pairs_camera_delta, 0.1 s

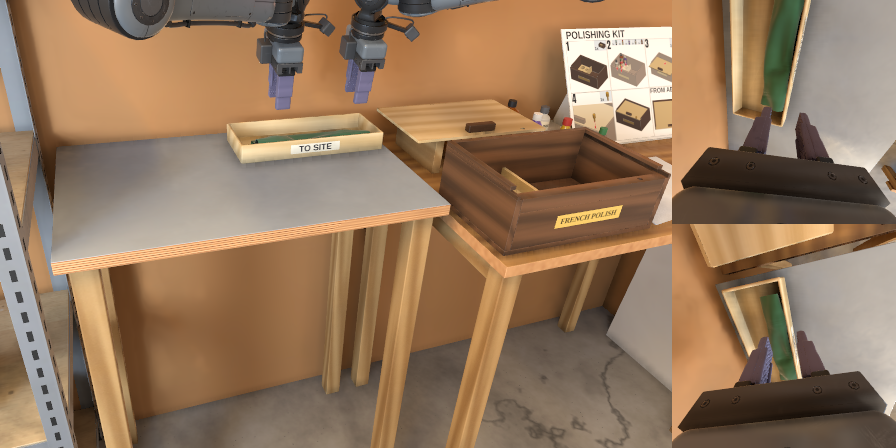R 42 -270 1159, -14 74 66, 35 66 -67, 36. L -110 -247 1103, -13 74 66, 35 66 -67, 36. Base. Camera 1354, 6 -86 -51

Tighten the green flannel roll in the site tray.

done
